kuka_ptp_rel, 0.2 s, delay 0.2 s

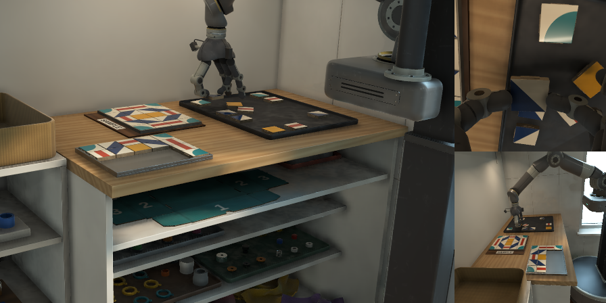R joints -16 57 -23 77 9 60 55, 720 24 59, 0 1 -100, 11 -99 -1, 41, tips 0 -35 158, 30 95 176, 0 30 160, -30 97 176. Torso joints 766. Base. Camera -820 1243 498, 73 -61 -30, -63 -78 4

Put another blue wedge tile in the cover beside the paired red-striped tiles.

PTP_REL {A1 -3.40, A2 -3.70, A3 1.37, A4 5.90, A5 -0.89, A6 -4.00, A7 -2.31}
GRIP(26.3)
